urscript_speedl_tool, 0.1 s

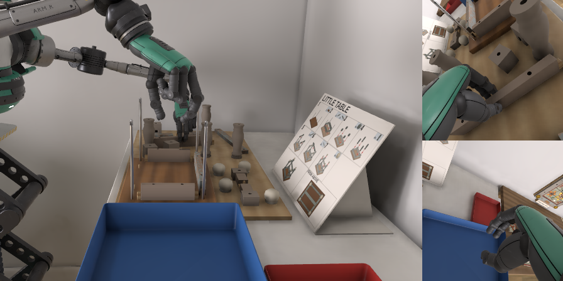R -60 153 703, 2 100 0, 97 -2 -24, 31, tips 15 24 124, 24 70 125, 6 70 126, -10 40 66, -21 39 59. L -97 411 1472, 1 100 1, -29 0 96, 11, tips 15 -37 126, 21 -63 128, 3 -62 128, -10 -40 66, -22 -39 60. Base. Camera 459, 1 27 96, 100 -4 0

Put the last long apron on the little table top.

speedl(in_tool([0.000, 0.000, 0.000, 0.00, 0.00, 0.00]), a=5) # right
rq_move(173) # right
set_thumb([0.000, 0.000, 0.000]) # right
set_index([0.000, 0.000, 0.000]) # right
set_middle([0.000, 0.000, 0.000]) # right
set_ring([0.000, 0.000, 0.000]) # right
set_little([0.000, 0.000, 0.000]) # right
speedl(in_tool([0.003, -0.002, -0.186, 0.00, 0.00, 0.00]), a=5) # left
rq_move(255) # left
set_thumb([0.000, 0.000, 0.000]) # left
set_index([0.000, 0.000, 0.000]) # left
set_middle([0.000, 0.000, 0.000]) # left
set_ring([0.000, 0.000, 0.000]) # left
set_little([0.000, 0.000, 0.000]) # left
set_base([0.000, 0.000, 0.00])
